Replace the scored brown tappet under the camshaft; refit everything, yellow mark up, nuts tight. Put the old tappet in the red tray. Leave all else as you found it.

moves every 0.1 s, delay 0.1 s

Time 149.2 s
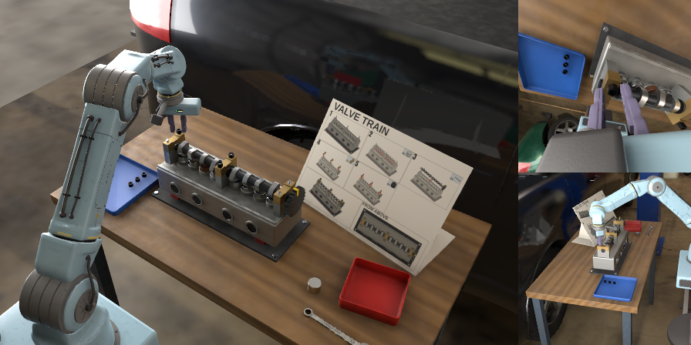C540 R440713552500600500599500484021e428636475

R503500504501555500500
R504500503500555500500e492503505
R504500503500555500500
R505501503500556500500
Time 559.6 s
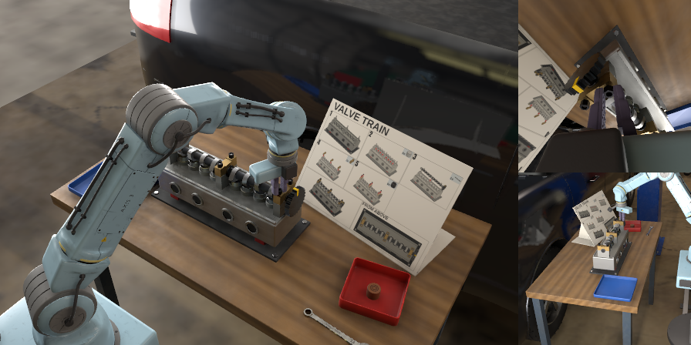C540 R513714489500600500407500462012e458628440

R500501497501555500500
R499501497500555500500
R499501497500555500500e491498509
R498501498500555500500
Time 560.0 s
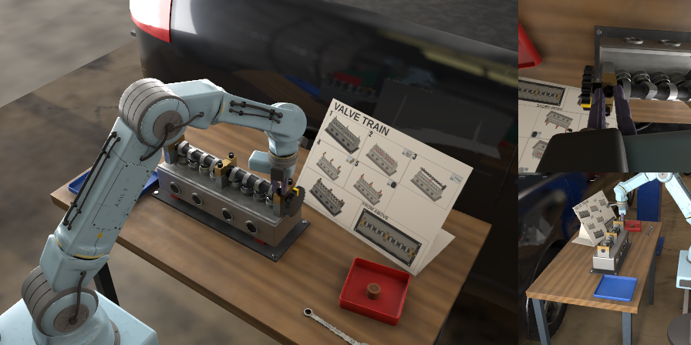C540 R513714488500600500415500552012e453627445

R498501498500552500500
R498501499500534499500
R499501500500513499500
R500501500500502500500
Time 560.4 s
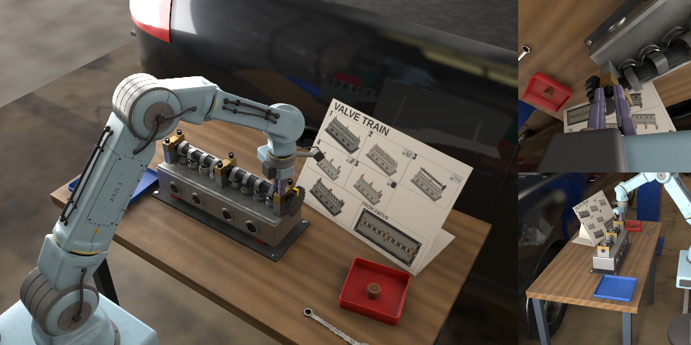C540 R512714487500600500452500588012e450627448

hold
hold
R500501500500499500510
R500501500500499500509
hold
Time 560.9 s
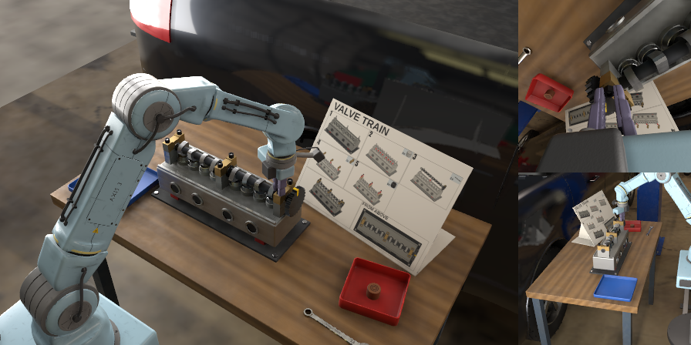C540 R512714487500600500452500588013e450627448

hold
R500500500500499500500
R501499499500495500500
R503499498500487500500
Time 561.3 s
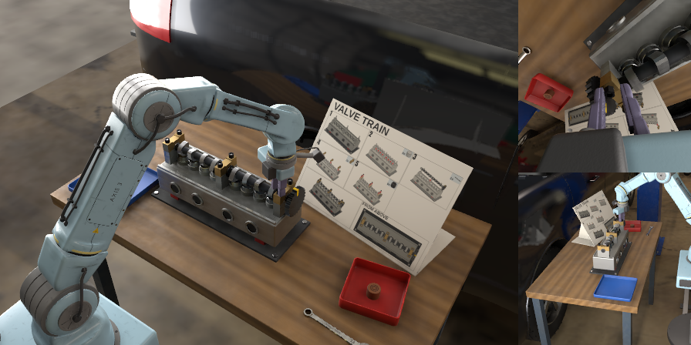C540 R512714487500600500451500587021e450627448

R504500499500471500500
R504500502500455500500e511502489
R503500504500446500500e513503487
R502500504499445500500e512503489
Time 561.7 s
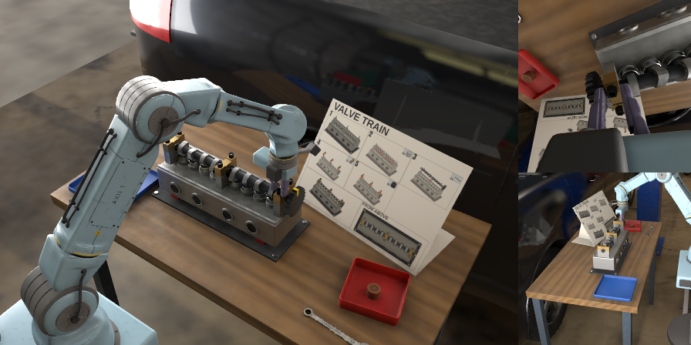C540 R513714487500600500420500560021e453627445

R501500505499445500500
R500500505500445500500
R498500504500445500500
R497500504499445500500
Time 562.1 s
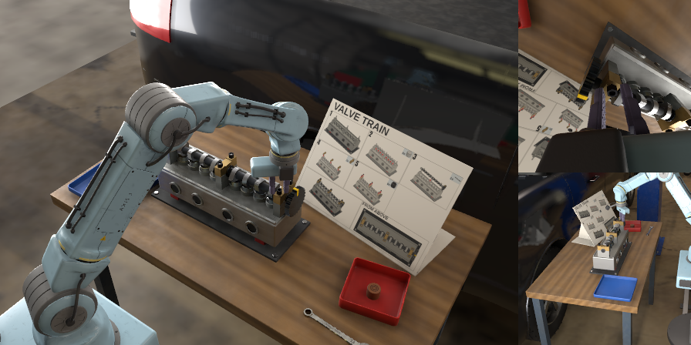C540 R514714489500600500402500480021e458628441

R497500504499445500500
R497501504499444500500e511503489
R496500502500445500500
R495500501500445500500
